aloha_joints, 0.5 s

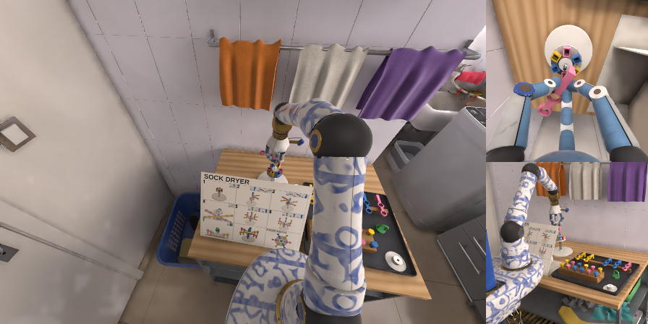R joints -8 35 6 85 -5 56 -140, 584 114 204, 6 0 -100, -92 40 -5, 6, tips 0 -19 147, 5 4 146, -6 3 145. Torso joints 594. Base. Camera 18 164 797, 66 11 -74, 17 -99 0
[-0.144, 0.617, 0.110, 1.491, -0.091, 0.979, -2.451, 0.04, 0.000, -0.019, 0.147, 0.005, 0.004, 0.146, -0.006, 0.003, 0.145, 0.594, 0.000, 0.000, 0.000]

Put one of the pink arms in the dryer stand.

[-0.137, 0.699, 0.221, 1.485, -0.195, 0.905, -2.784, 0.00, 0.000, -0.002, 0.138, -0.007, -0.010, 0.135, 0.005, -0.008, 0.136, 0.594, 0.000, 0.000, 0.000]
